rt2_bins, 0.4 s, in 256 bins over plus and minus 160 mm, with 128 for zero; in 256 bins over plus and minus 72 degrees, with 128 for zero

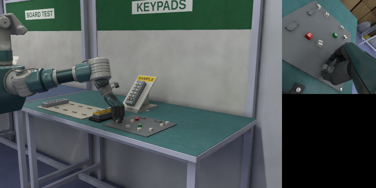R 489 -324 842, -1 0 -100, 2 -100 0, 11, tips 15 28 125, 15 66 126, 7 44 74, -10 40 66, -21 39 59. Base. Camera -648 -1428 1300, 76 63 -20, 64 -77 0

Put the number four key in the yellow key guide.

0 128 128 128 128 128 128 247 128 132 128 128 123 128 128 128 128 128 128 128 128 128 128 128 128 128
